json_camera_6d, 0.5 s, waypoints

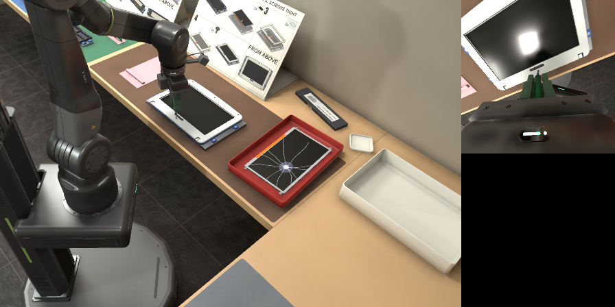R -163 -146 1263, -4 69 73, 40 68 -62, 17. Base. Camera 900, 5 -69 -72
{"arm": {"position": [-0.163, -0.146, 1.263], "rotation": [0.915, -0.265, 0.304, 0.401, 0.678, -0.616], "gripper": 0.017}, "base": [0.000, 0.000, 0.000]}

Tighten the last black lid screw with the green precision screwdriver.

{"arm": {"position": [-0.164, -0.140, 1.267], "rotation": [0.708, 0.532, -0.464, -0.705, 0.488, -0.515], "gripper": 0.000}, "base": [0.000, 0.000, 0.000]}
